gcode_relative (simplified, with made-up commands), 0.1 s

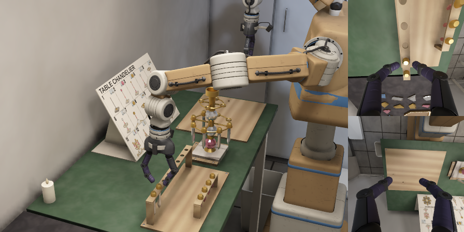R 340 -249 264, 0 0 -100, -1 100 0, 60, tips 0 -39 146, 0 38 147. L 418 510 115, 0 7 -100, -100 0 0, 27, tips 0 22 146, 0 -22 146. Base. Camera -62 1595 934, 33 -83 -45, -93 -37 0

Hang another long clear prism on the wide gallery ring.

T1 G91 G1 X0.0 Y0.0 Z0.0 A0.0 B0.0 C0.0 S60.8
T2 G91 G1 X-0.3 Y0.4 Z-6.0 A0.0 B0.0 C0.0 S26.9
